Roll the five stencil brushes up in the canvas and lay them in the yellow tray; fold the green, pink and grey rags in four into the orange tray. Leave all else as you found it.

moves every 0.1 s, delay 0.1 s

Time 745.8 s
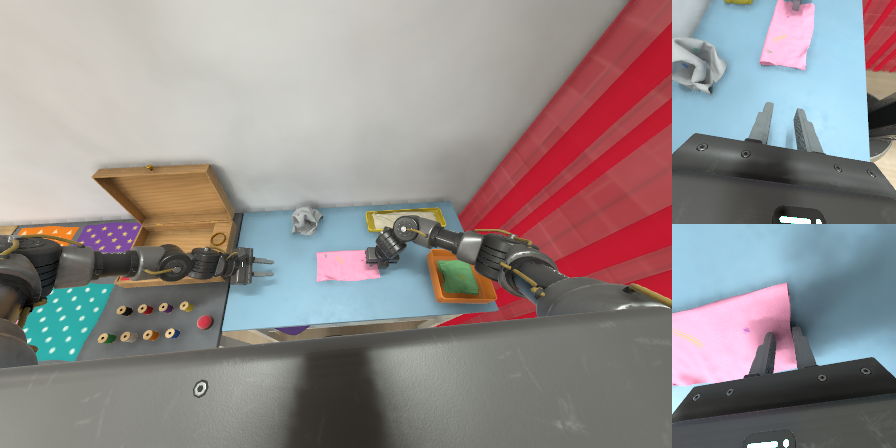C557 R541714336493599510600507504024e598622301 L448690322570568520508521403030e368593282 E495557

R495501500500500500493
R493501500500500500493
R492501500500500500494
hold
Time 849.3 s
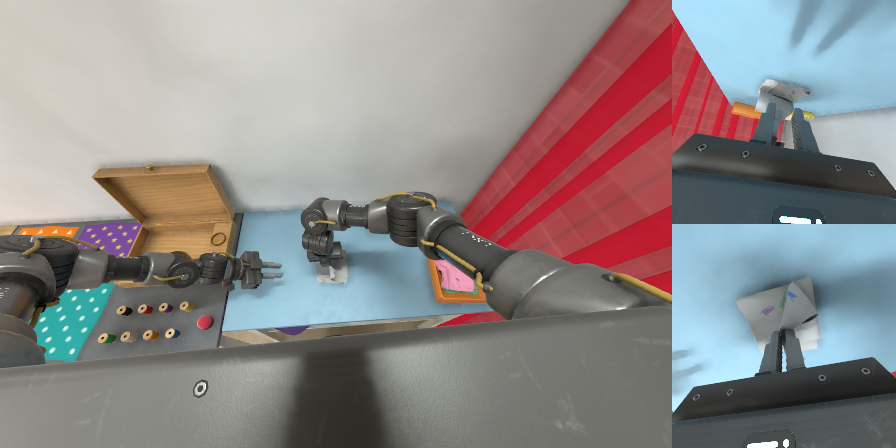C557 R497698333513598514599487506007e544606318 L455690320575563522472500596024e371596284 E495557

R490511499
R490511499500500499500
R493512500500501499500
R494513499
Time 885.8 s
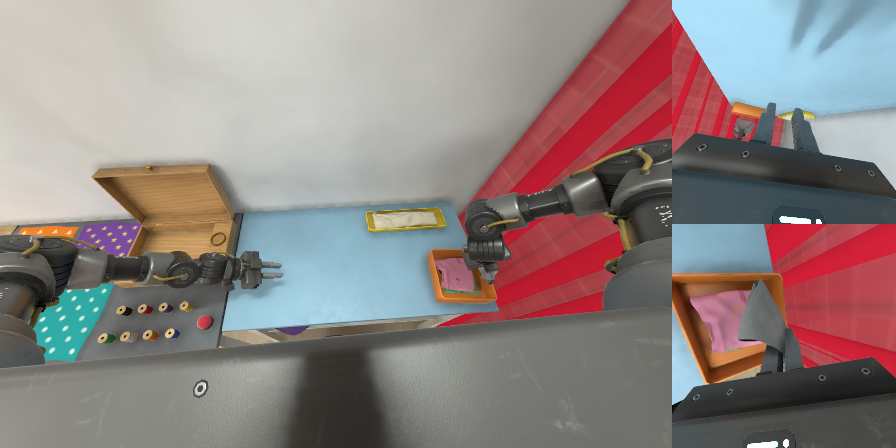C557 R625676321554583516583445508005e628572312 L455690320575563522472500596024e371596284 E495557

R503507500
R501503500501502499500
hold
R500500500500500500500
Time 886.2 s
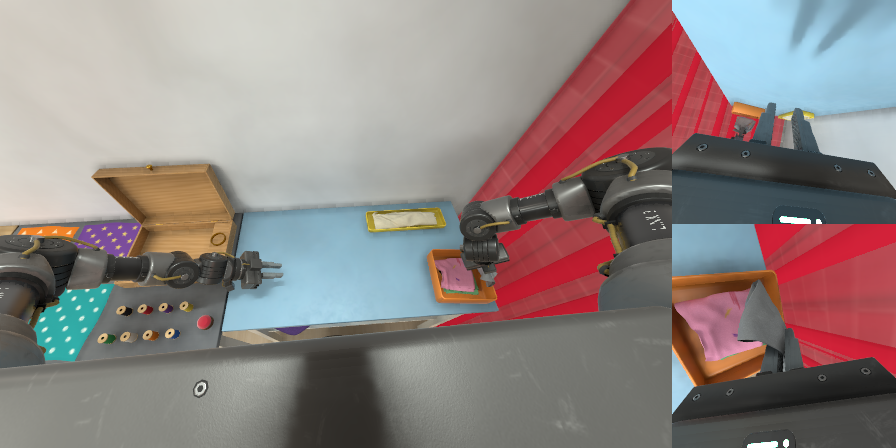C557 R627679321557581513582442503005e627575312 L455690320575563522472500596024e371596284 E495557

hold
hold
hold
hold
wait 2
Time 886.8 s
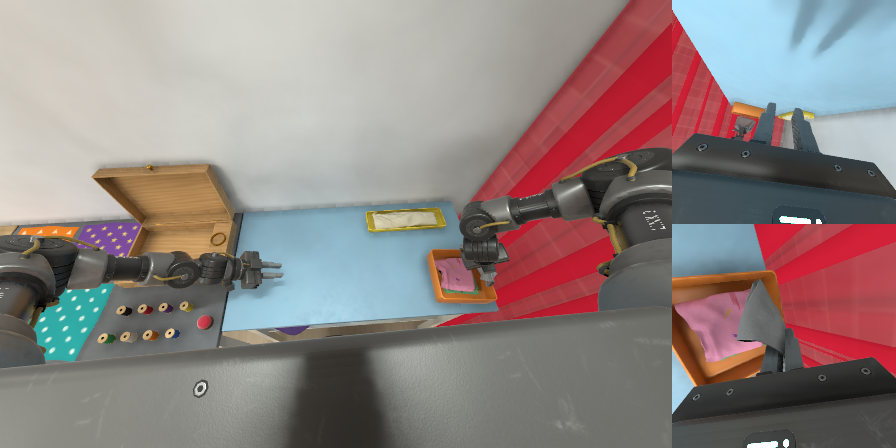C557 R627679322557581513582442503005e626575313 L455690320575563522472500596024e371596284 E495557

R500501500
R500503500500501500500
R500506500
R501508501500501500500
R501510501500501500500
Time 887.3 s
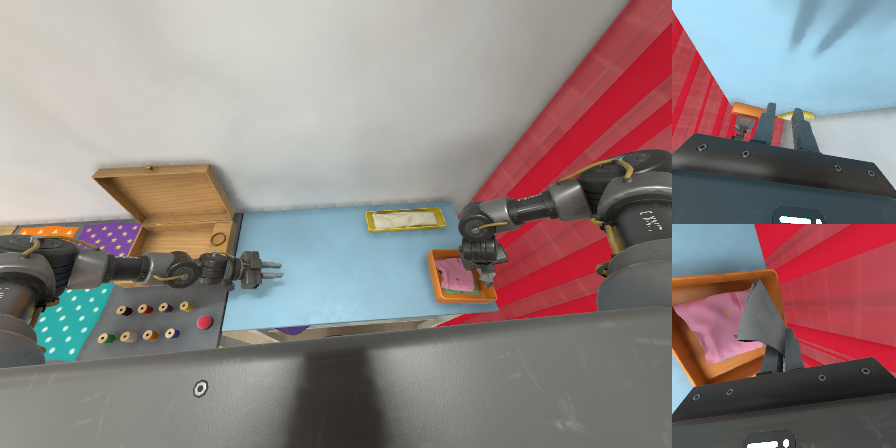C557 R627680322557581512582442503005e626576313 L455690320575563522472500596024e371596284 E495557

R500512501
R500512501500501500500e500510497
R500512501500502501500e502511494
R499511500501502502500e503509494
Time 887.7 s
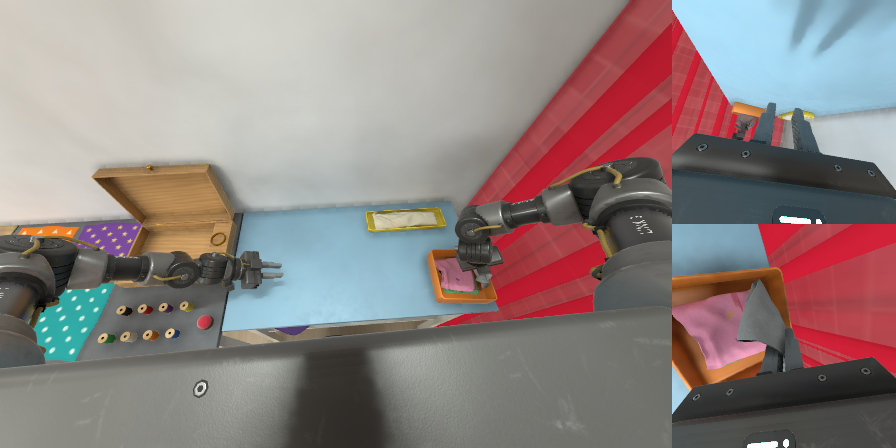C557 R627686322557581511582442502005e625580312 L455690320575563522472500596024e371596284 E495557

R497511500501501503500e502509494
R495511500500501503500e504509493
R494511500500501504500e503509493
R493511500500501504500e505507493
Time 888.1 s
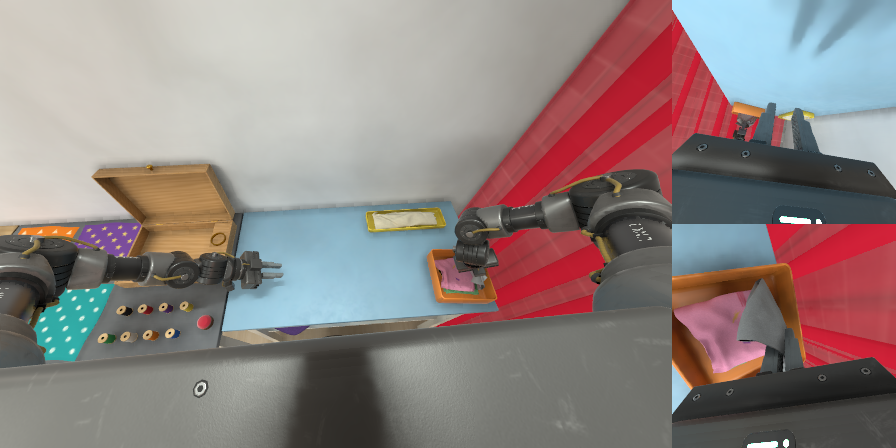C557 R626690322554584510584446499005e626584310 L455690320575563522472500596024e371596284 E495557

R492510500500501505500e505507492
R491509500500500505500e505505493
R490509500501500505500e505505493
R490509500501500505500e505505493
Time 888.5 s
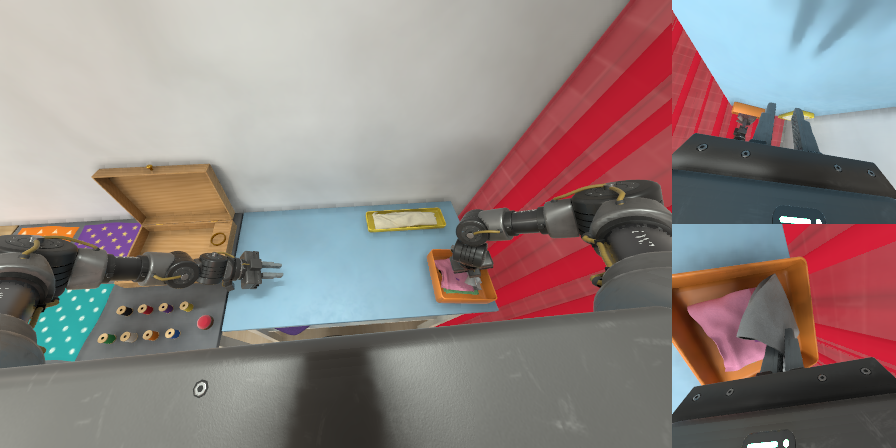C557 R622695322548587510587451499005e628587307 L455690320575563522472500596024e371596284 E495557

R490509500500500506500e505504493
R490510500500500507500
R490510500500500507500
R490509500500500508500
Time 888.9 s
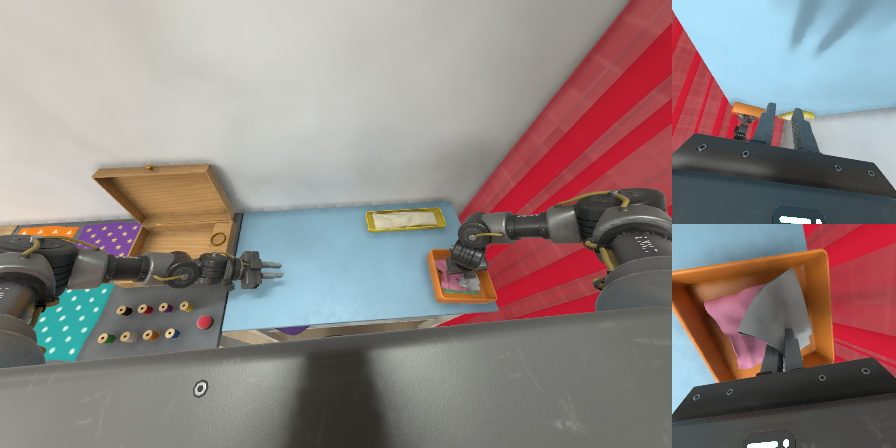C557 R618699322541591510591459499005e630589304 L455690320575563522472500596024e371596284 E495557

R491509500500500508500
R492510500500500508500
R494509501501500507500
R496506501501500506500
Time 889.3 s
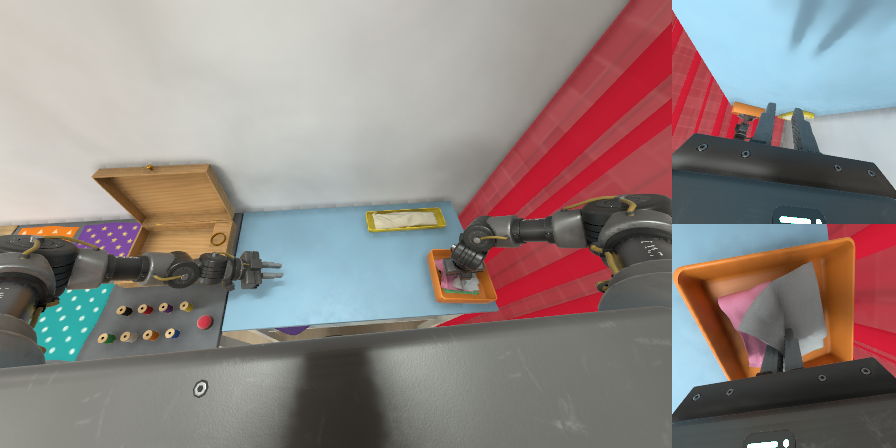C557 R614703323531595510595469499005e632589302 L455690320575563522472500596024e371596284 E495557

R498503500
R499502499500500502500
hold
hold
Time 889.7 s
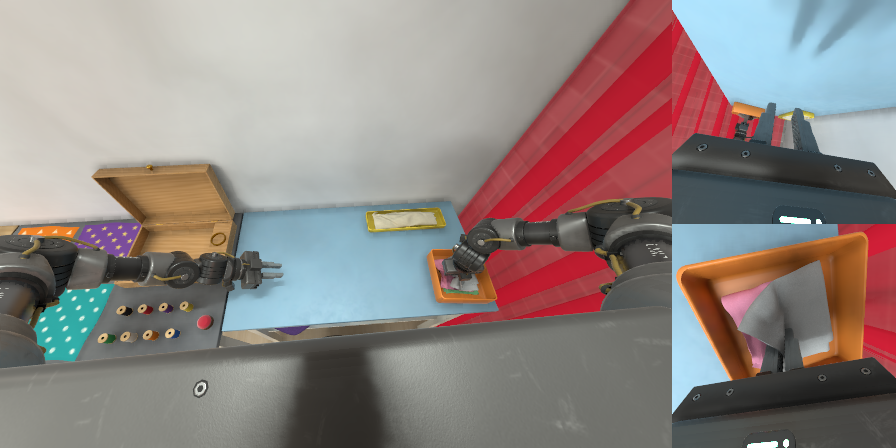C557 R614705323526596510597474499005e633589300 L455690320575563522472500596024e371596284 E495557

hold
R498500500500500500510
R496501500500500500516
R495501500
R495500500500500500510
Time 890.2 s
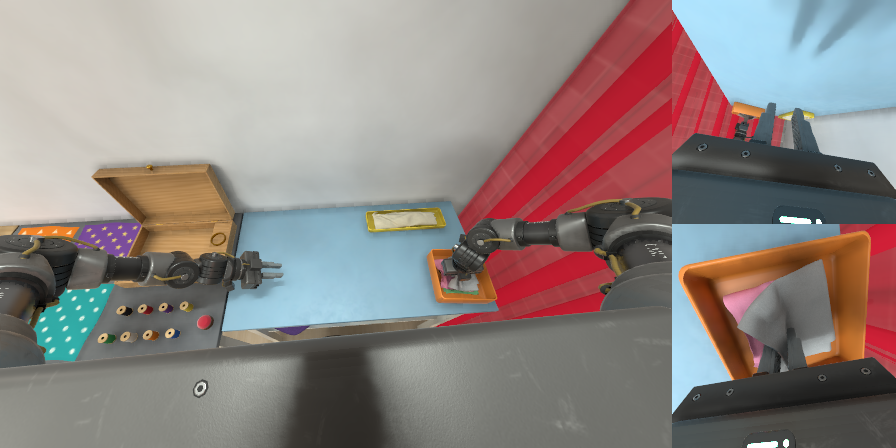C557 R613705323526596510597474499017e633590300 L455690320575563522472500596024e371596284 E495557

R495499500500500501500
R496499500500500501507
R496499500
R495499500500500501507
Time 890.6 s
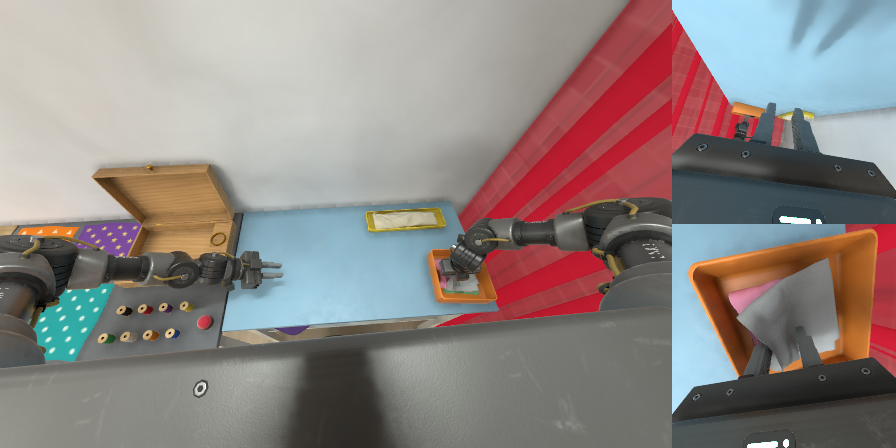C557 R611705323525596510597475499034e633590300 L455690320575563522472500596024e371596284 E495557

R495499500
R496499500
R497499500
hold
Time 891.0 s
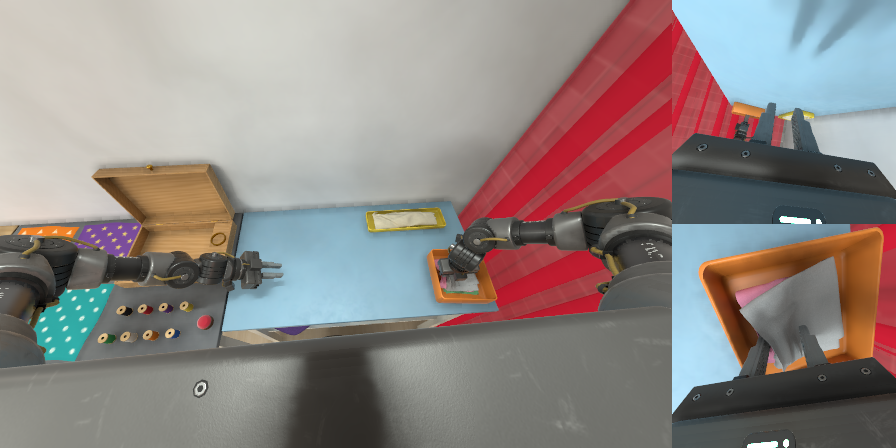C557 R609704323524596510597476499041e632590301 L455690320575563522472500596024e371596284 E495557

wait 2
R500499500
R499497500
R499496500500500500503
R498494499500500500503
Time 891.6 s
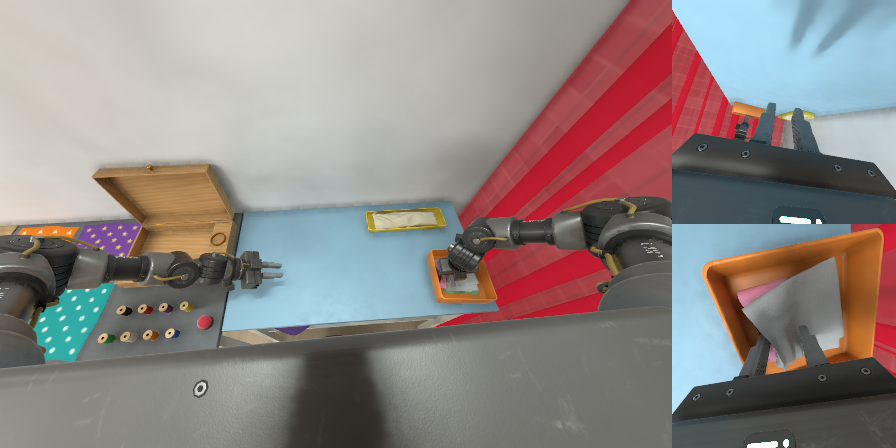C557 R609704323525596510597475499041e632590301 L455690320575563522472500596024e371596284 E495557

R497492499
R497490499
R497488499500499499500e500493504
R496487499e499492506
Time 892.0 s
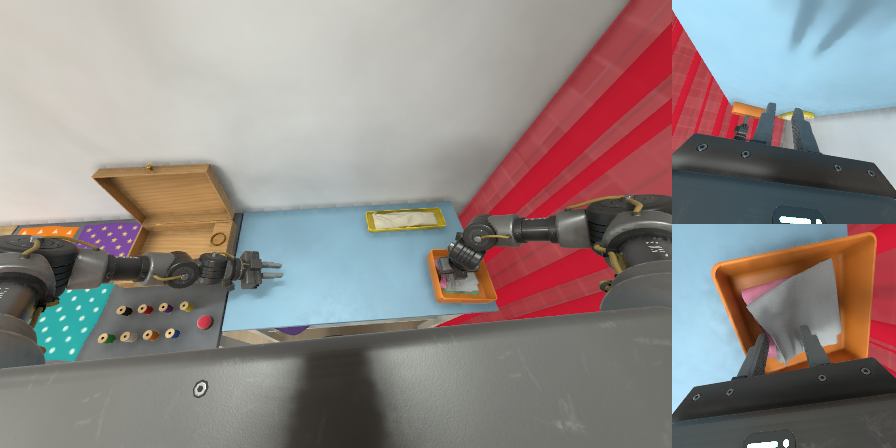C557 R608700322524596510597476499044e633588301 L455690320575563522472500596024e371596284 E495557

R494486499500498499500
R491485499500498499500
R488485499501497499504
R485486500501495499500
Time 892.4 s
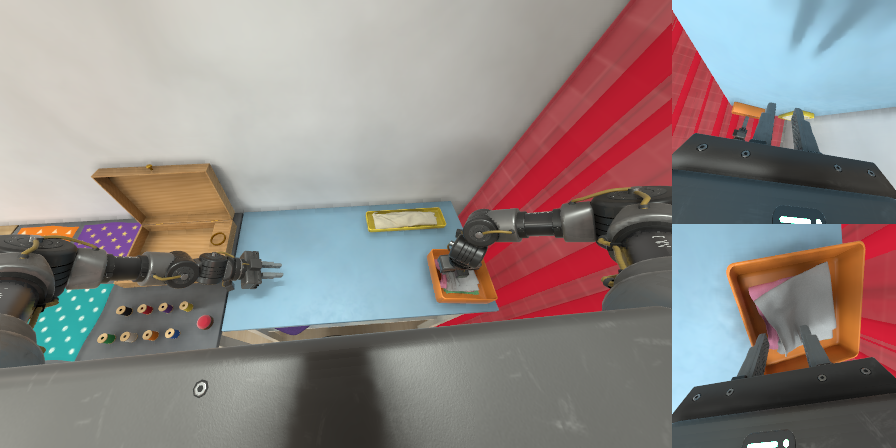C557 R605694322526596511597474501044e633585303 L455690320575563522472500596024e371595284 E495557

R482486500501494499506
R480487500502494499500
R478488500502494499503
R477490500502494499500
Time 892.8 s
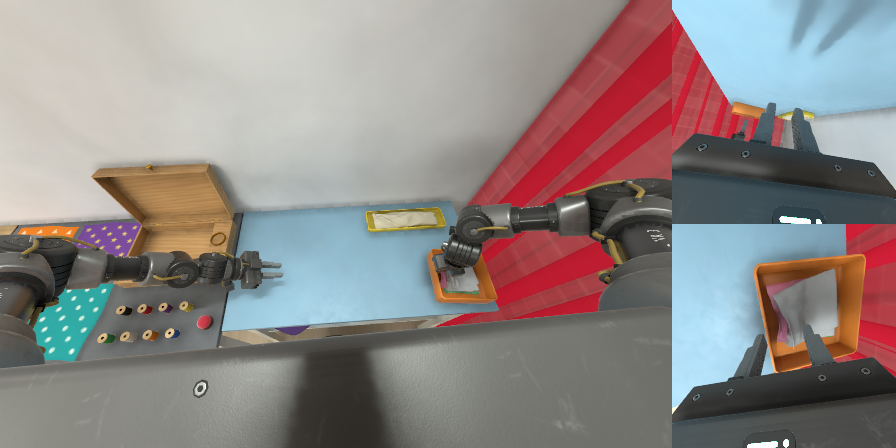C557 R598688322526595515596473508050e630584307 L455690320575563522472500596024e371595284 E495557

R476493500502495499504
R477495500501495499500
R478496501501495499500e479502515
R481496501501495499500e481502513
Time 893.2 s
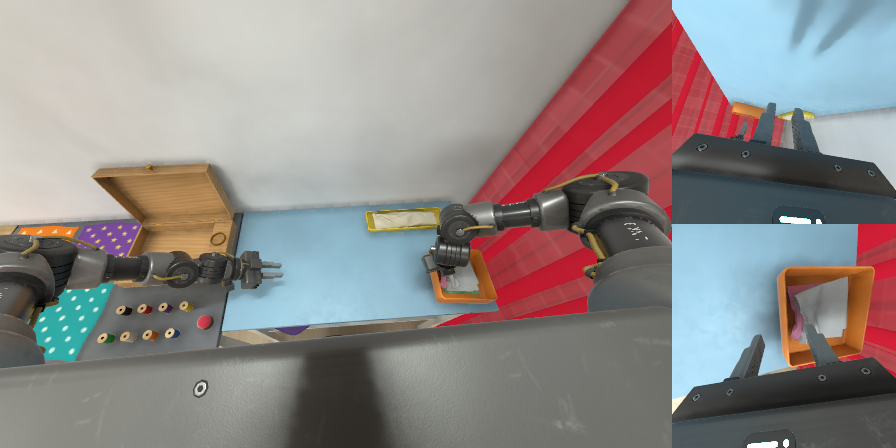C557 R588685322525595520595471515057e622586312 L455690320575563522472500596024e371595284 E495557

R485497500501496500500e484502509
R491499499501498500500
R495499500501499500503
hold
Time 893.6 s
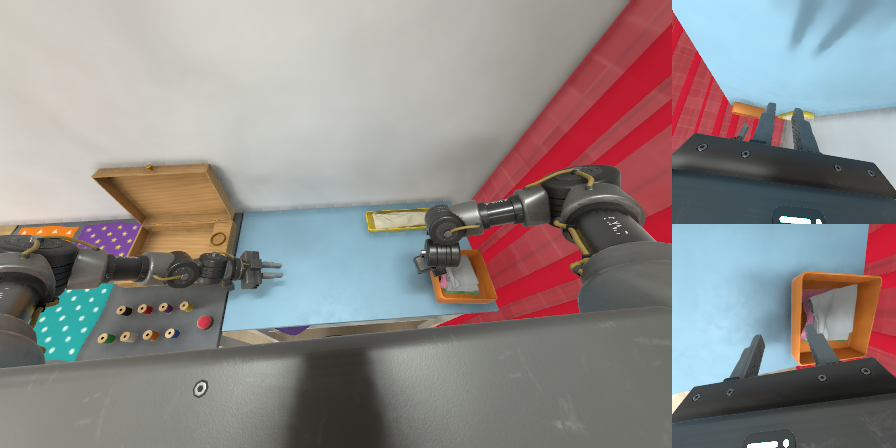C557 R582684322525594523593471520057e616587316 L456690320575563522472500596024e371596284 E495557

hold
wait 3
R499500500 L500500500500500499540
R498501500500500500503 L500500500500500499540
R494501499500499500500 L500500500500500500540
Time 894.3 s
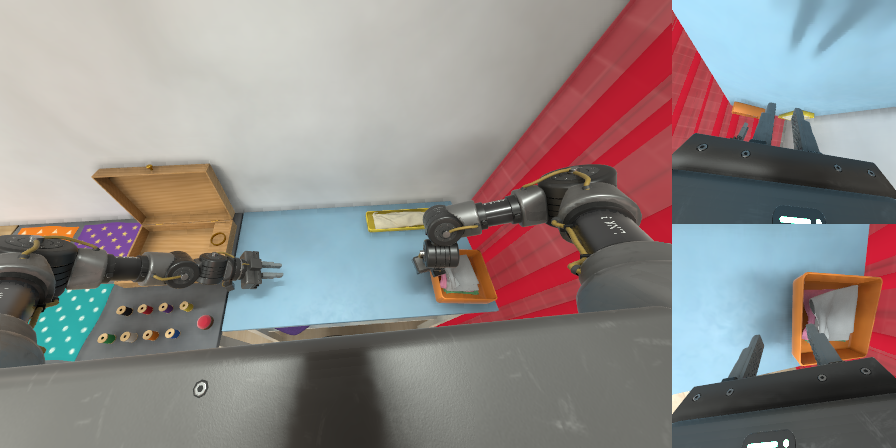C557 R581684322525594523593470520060e615587317 L455690320575562522472500596024e371596284 E495557

R489502499500498501511 L500500500500500500540
R483503499500498502500 L500500500500500500540
R478504498500498502508e481502510 L500500500500500500540
R475505498500497502500 L500500500500500500537
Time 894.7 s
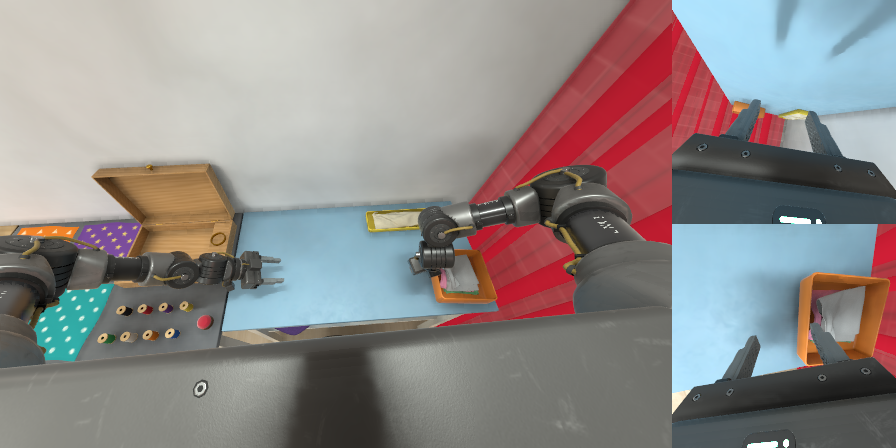C557 R577685322523594524593472522071e612588318 L455690320575562522472500596071e371596284 E495557

R473505498500496502508
R473505498500496502500
R473504498500497502508
R474505498500497502500
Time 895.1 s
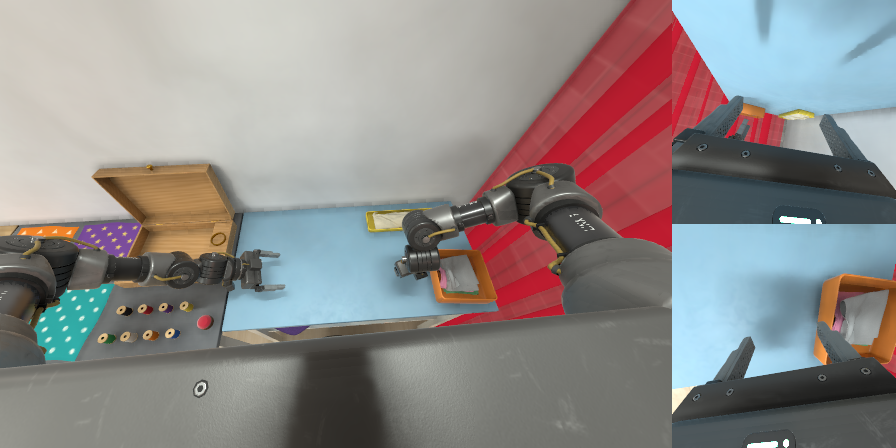C557 R566687321519595525593474527087e603591321 L455690320575562522472500596108e372596284 E495557

R473505497500497502508
R474505498501497502500e480506505
R476504498501497502504e481504505
R481503498500497502500
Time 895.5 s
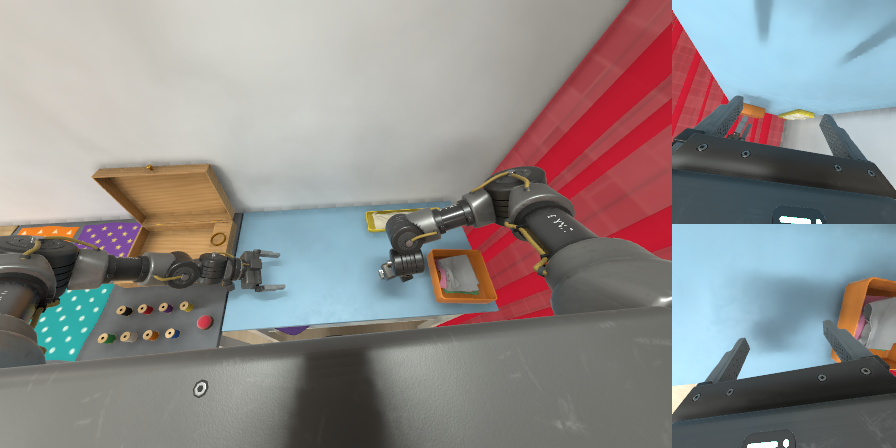C557 R554689320515595526592477531103e594595323 L455690320575562522472500596108e371596284 E495557

R485503498
R491502499500499501500
R496501500
hold
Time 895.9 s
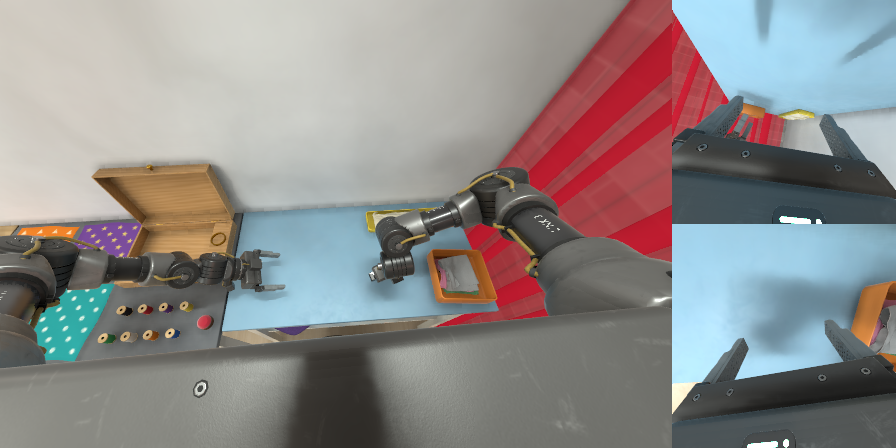C557 R548690320513596527592479533107e589596324 L455690320575562522472500596108e371596284 E495557

hold
hold
hold
hold
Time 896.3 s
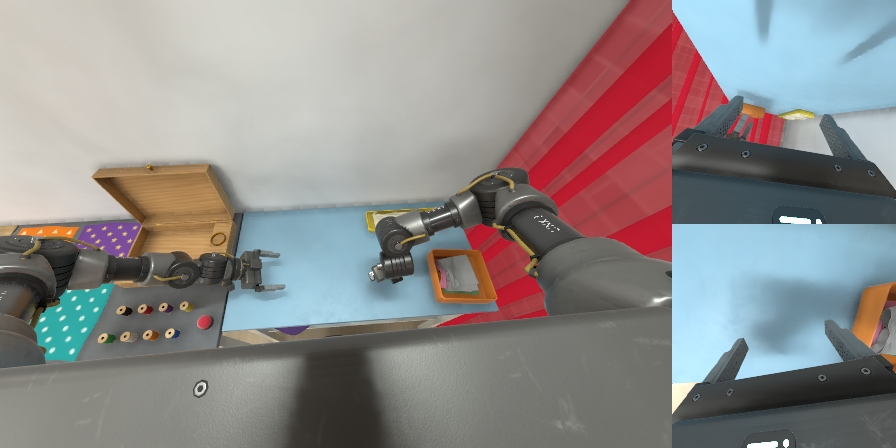C557 R548690320512596527592479534107e589596324 L455690320575562522472500596108e371596284 E495557

hold
hold
hold
hold
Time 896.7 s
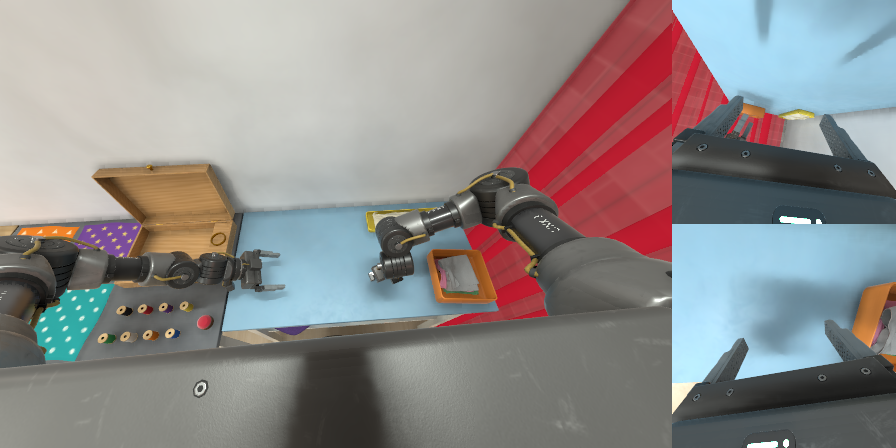C557 R548690320512596527592479534107e589596324 L455690320575562522472500596108e371596284 E495557

done
